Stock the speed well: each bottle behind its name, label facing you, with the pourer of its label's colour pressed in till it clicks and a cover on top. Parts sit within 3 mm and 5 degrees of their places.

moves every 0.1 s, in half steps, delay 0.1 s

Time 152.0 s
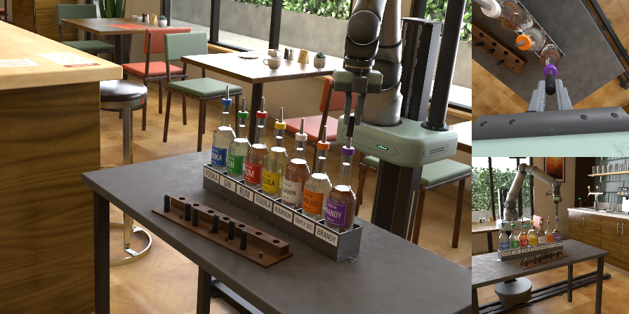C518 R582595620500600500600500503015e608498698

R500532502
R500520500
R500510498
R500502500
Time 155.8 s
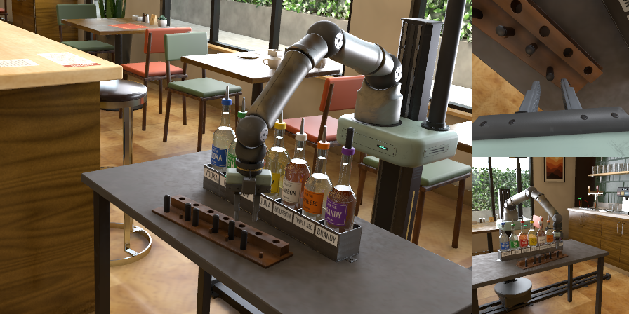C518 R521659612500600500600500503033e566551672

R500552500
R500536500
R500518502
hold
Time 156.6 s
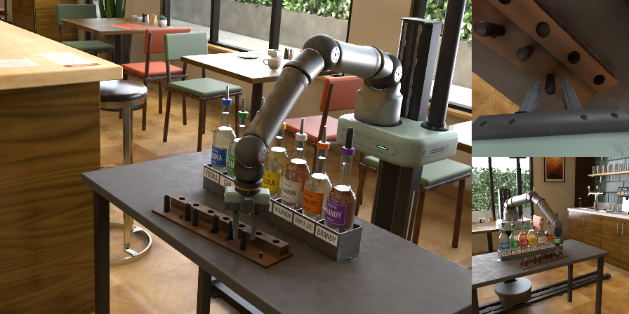C518 R521671612500600500600500503019e565559671

hold
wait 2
R500484500
R500466500
R504442502
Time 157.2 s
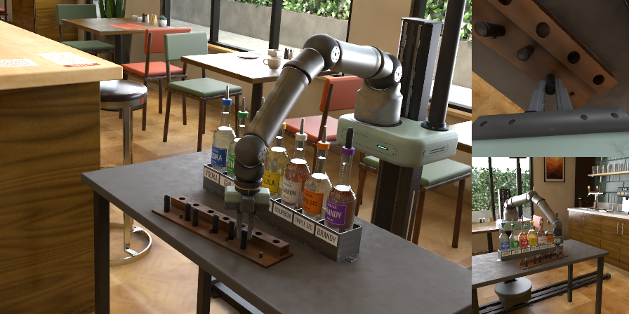C518 R521670612500600500600500503015e565558671

R511426505
R525410511
R538406518
R543404522e541410524
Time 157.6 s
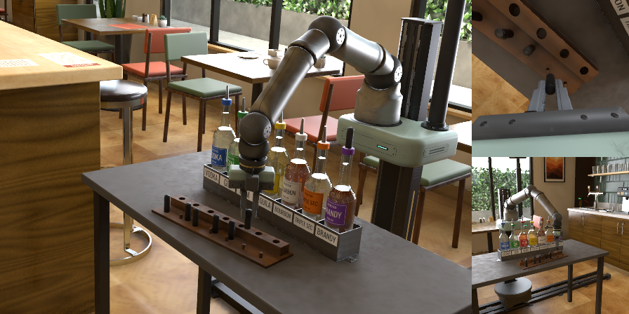C518 R524654614500600500600500502015e568544674

R543404522
R543402522
R543404522
R545404521
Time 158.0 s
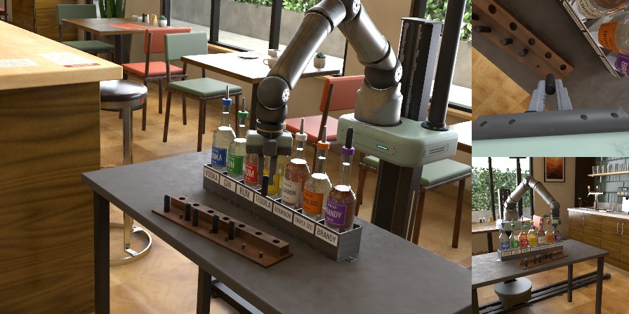C518 R533632618500600499600500503015e577525681

R545404521
R545404521
R545406523
R547406525
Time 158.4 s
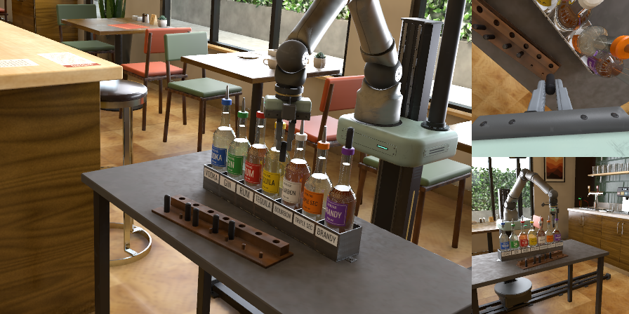C518 R543611623500600499600500503015e587510690

R551408525
R559416528
R566428531
R570456535
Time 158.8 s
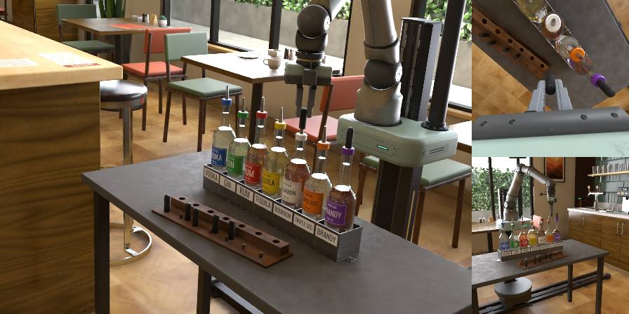C518 R555590629500600500600500503015e598498702

R570486535
R545512521
R515524506
R502518498
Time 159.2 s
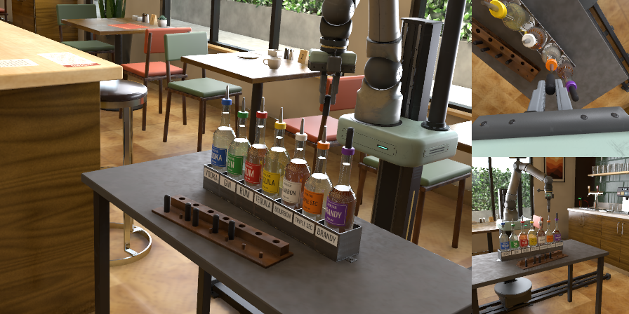C518 R568586636500600500600500503015e606493710

R502506500
hold
hold
hold
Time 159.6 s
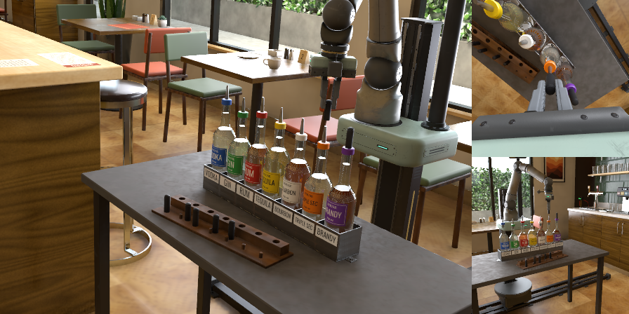C518 R569588636500600500600500503015e606493710

hold
R498512500
R500524500
R500536500
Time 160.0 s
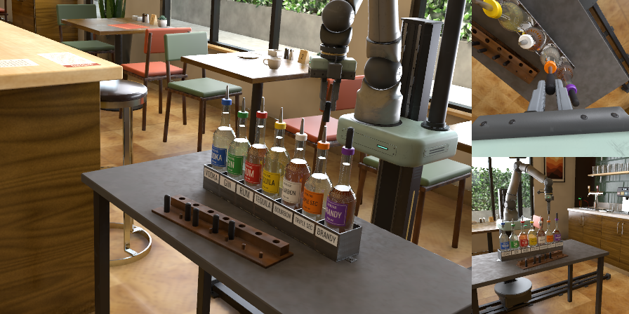C518 R568590636500600500600500503015e606493709

R500544500
R500546500
R500542500
R500530500
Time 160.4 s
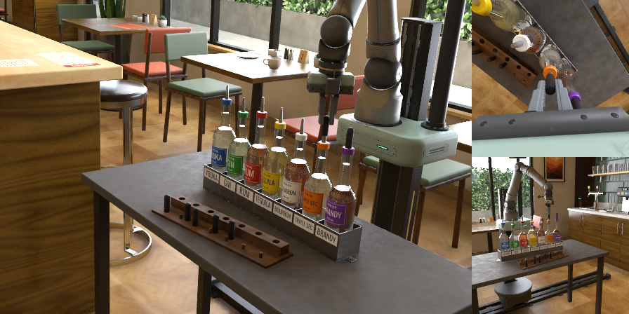C518 R569600636500600500600500503015e604495706

R500520502
R500510500
hold
R500502500
hold
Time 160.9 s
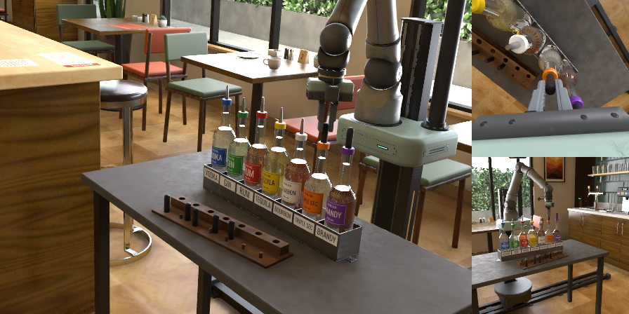C518 R569603636500600500600500503015e602496704

R500502500500502500520
R500500500
R500498500500500500512
R500496500
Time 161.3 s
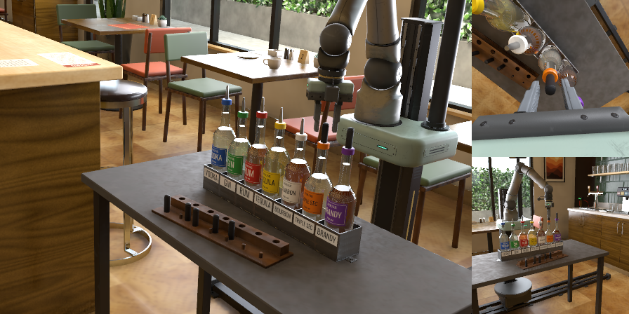C518 R569603636500600500600500502042e602496704

R500496496
R500494486
R499490470
R488492447
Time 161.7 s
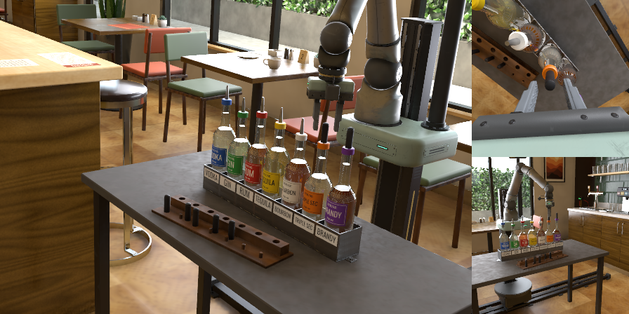C518 R569602634500600500600500502042e602496704

R473502435500500500492
R451534455
R432564487
R424576504
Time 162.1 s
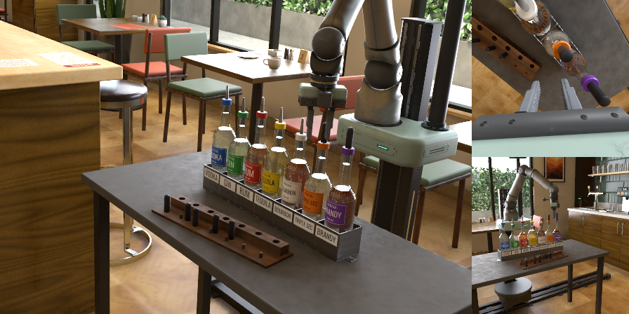C518 R561606623500600500600500502034e597502695

R424578504
R424578504
R424578504
R424578504
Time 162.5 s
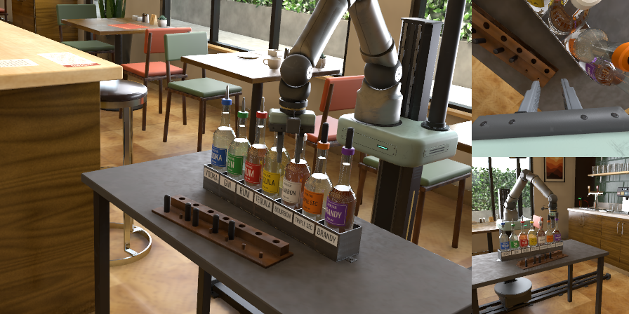C518 R543624624500600500600500502034e585513688

R426578504
R424578504
R426578504
R428576504
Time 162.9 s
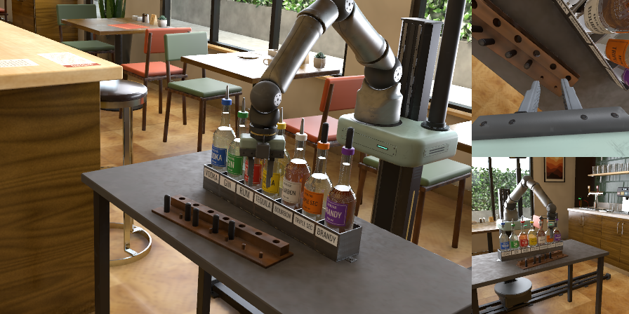C518 R526642625501600500600499502034e572527683

R434568503
R452550503
R470532501
R486514500
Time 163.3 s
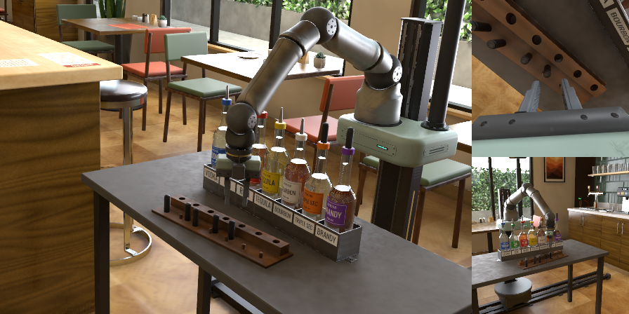C518 R513656626501600500600499502034e562544680

hold
hold
hold
R502514500
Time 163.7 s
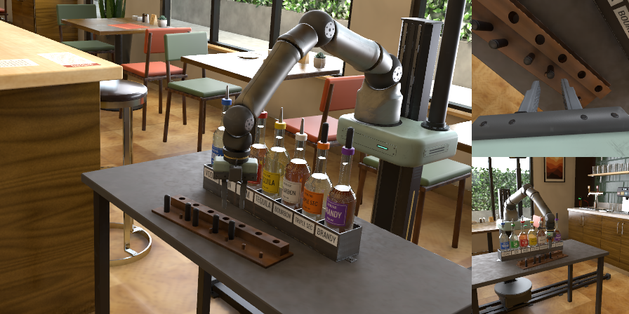C518 R513656626500600500600500502034e561544680

R502530500
R500550500
R500560500
R500552500
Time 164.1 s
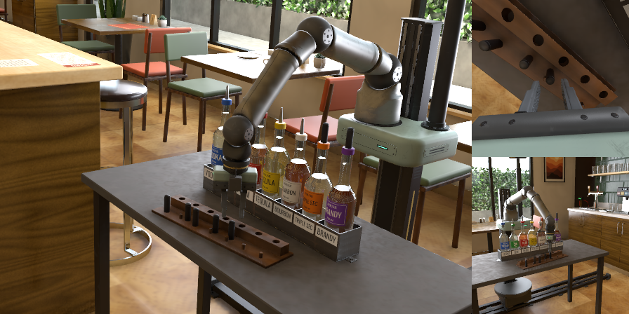C518 R513666626500600500600500502034e560551679

R500534498
R500518500
hold
hold
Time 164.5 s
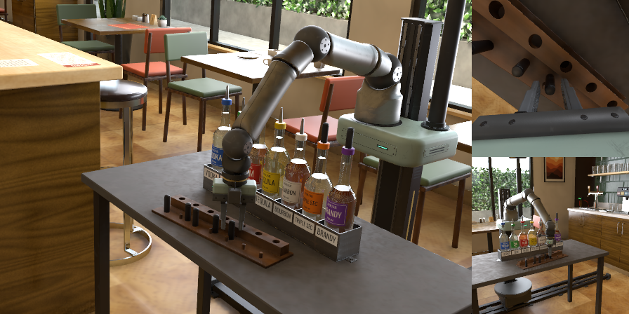C518 R513671626500600500600500502034e559554678

R500498500500500500466
hold
hold
hold
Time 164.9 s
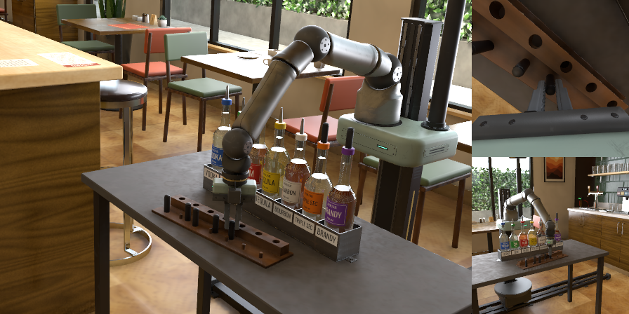C518 R513671626500600500600500502015e559554678

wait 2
R500486500
R500468500
R504444502
R511426507
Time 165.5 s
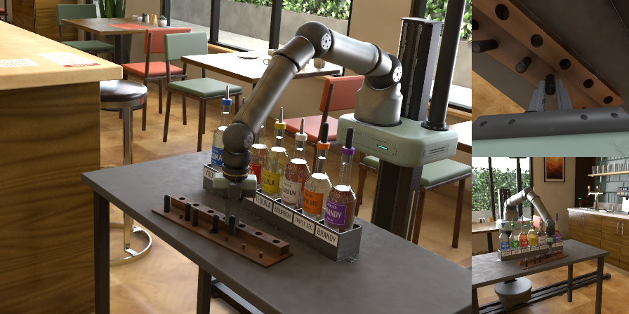C518 R513666626500600500600500502015e560552678

R522412514
R532406521e537414522
R537404522
R539404522
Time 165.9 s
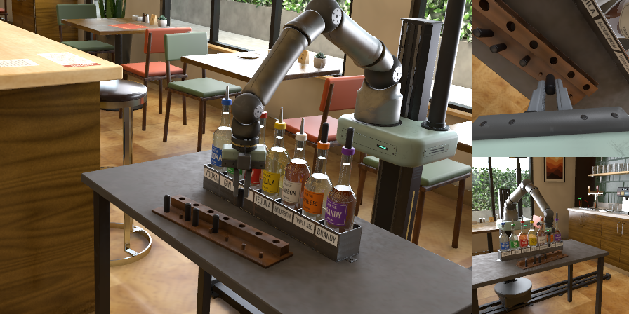C518 R519643630500600500600500502015e568530684

R539404524
R539404524
R539404524
R539404524
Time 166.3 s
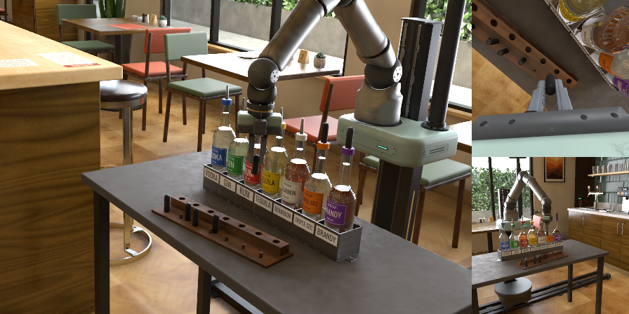C518 R527624635500600500600500502015e575517691

R541404524
R541406524
R543408526
R545410529
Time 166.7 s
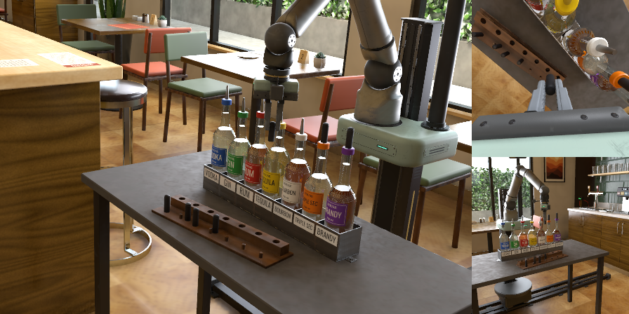C518 R537600641500600500600500502015e589501704

R552414533
R558426536
R565456539
R565486539
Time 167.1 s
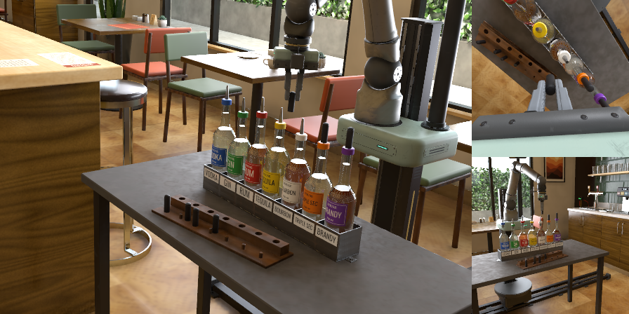C518 R550585649500600500600500502015e602492715

R541510524
R515522508
R500520500
hold
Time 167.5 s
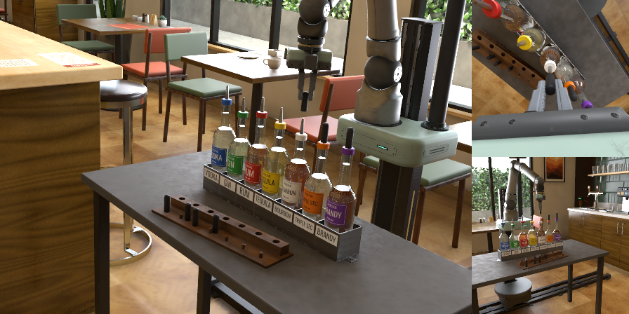C518 R556588652500600500600500502015e604491718

hold
hold
hold
hold
R500510500
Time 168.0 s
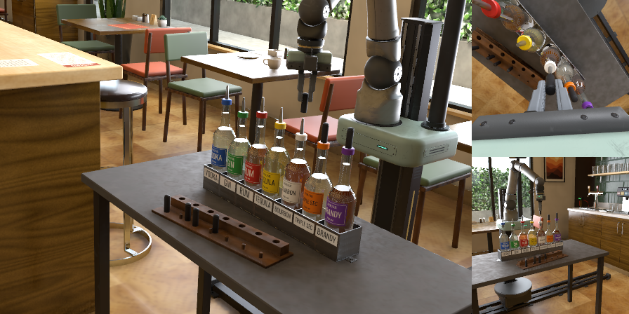C518 R556588652500600500600500502015e604491718

R500524500
R500538500
R500544500
R500546500
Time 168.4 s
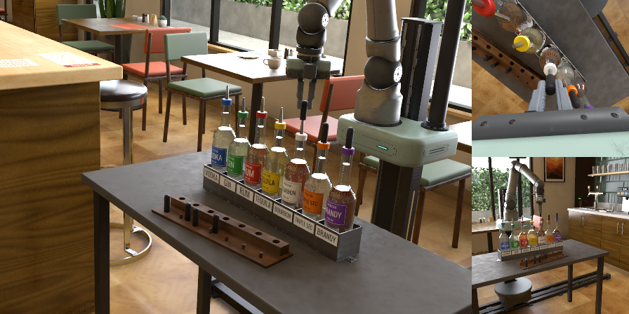C518 R556594652500600500600500502015e603492716

R500544500
R500530500
R500520500
hold
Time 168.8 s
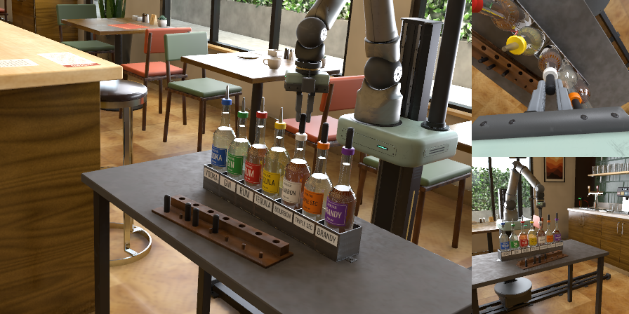C518 R556603652500600500600500502015e600493713

R500502500
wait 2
R500500500500500500520
R500498500500500500527
hold
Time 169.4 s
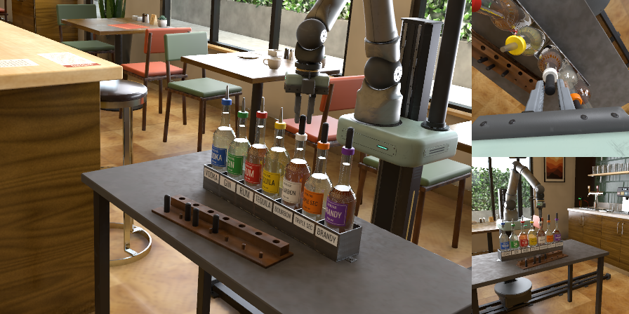C518 R556603652500600500600500502036e600494713

R500498498
R500494486
R499488470
R490490447
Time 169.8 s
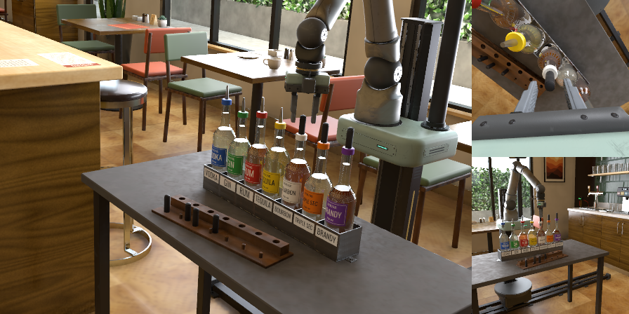C518 R556602649500600500600500502042e599494711

R477500432500498500491
R454532447
R435564477
R427578492
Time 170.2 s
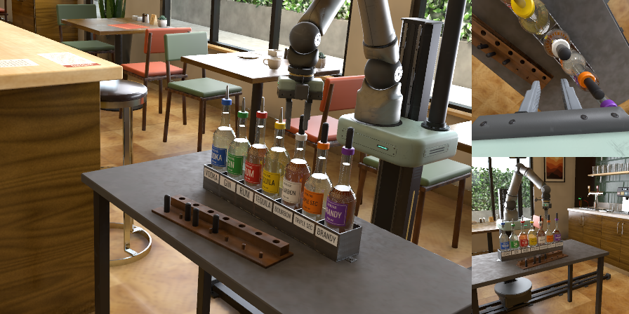C518 R548606638500600500600500503033e593499704

R427578492
R427580494
R425580494
R425580494
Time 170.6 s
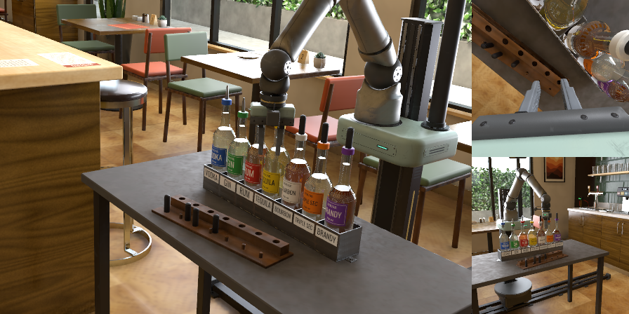C518 R530626637501600500600499503033e576515693

R427580494
R427580494
R427578494
R429576494
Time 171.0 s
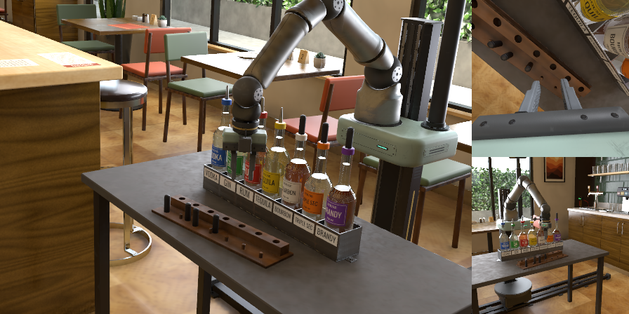C518 R513644635501600500600499503033e563532688

R435570495
R453550497
R472530497
R486514498
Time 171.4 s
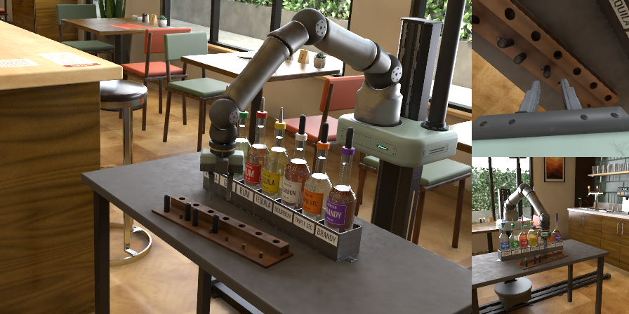C518 R503655634501600500600499503033e557544686

hold
hold
hold
R500512500
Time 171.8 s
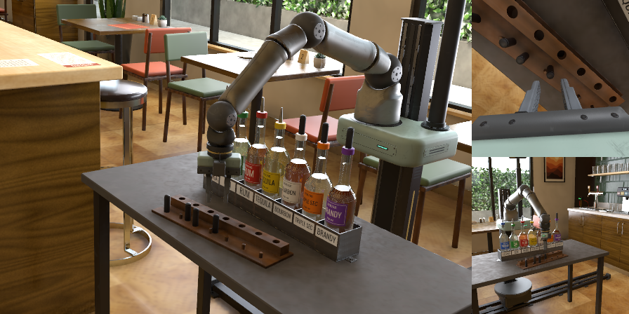C518 R502656634500600500600500503033e556546686

R500530500500502500500
R500550500
R502560500
R502552500
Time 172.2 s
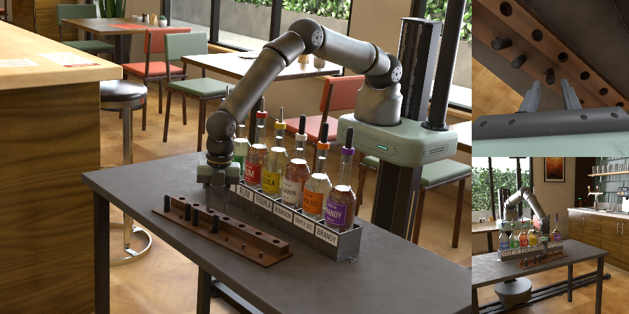C518 R502666634501600500600499502033e554553684

R500536498
R500518500
hold
hold
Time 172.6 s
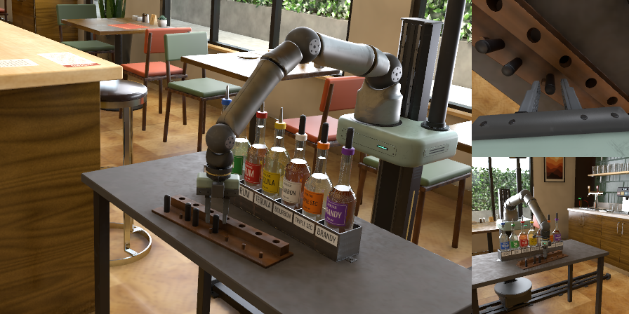C518 R502671634500600500600500502033e554556683

R500500500500500500466
hold
hold
hold
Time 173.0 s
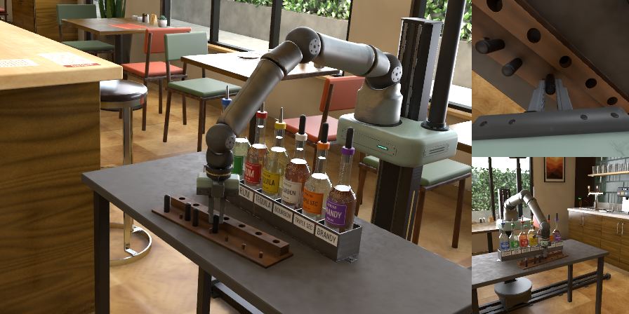C518 R502671634500600500600500502015e554556683

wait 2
R500486500
R500470500
R502450502
R505432506
